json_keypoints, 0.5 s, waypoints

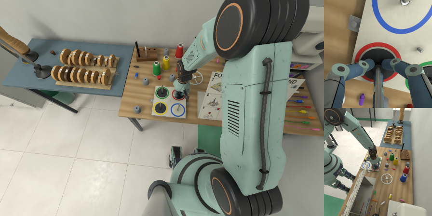R 416 148 36, 0 0 -100, 18 98 0, 17, tips 0 -16 146, 13 9 146, -16 10 146. Base. Camera 29 216 740, 36 4 -93, 11 -99 0
{"arm": {"points": [416.5, 147.3, 156.4, 413.0, 129.2, 36.4, 419.6, 166.1, 36.5], "thumb": [0.0, -15.9, 146.2], "index": [13.5, 8.5, 146.3], "middle": [-15.5, 9.8, 146.2]}, "base": [0.0, 0.0, 0.000]}

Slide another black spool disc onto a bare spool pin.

{"arm": {"points": [416.5, 147.3, 155.4, 411.4, 120.7, 35.4, 421.0, 174.4, 35.5], "thumb": [0.0, -23.8, 146.4], "index": [21.5, 12.1, 146.1], "middle": [-21.3, 12.1, 146.4]}}
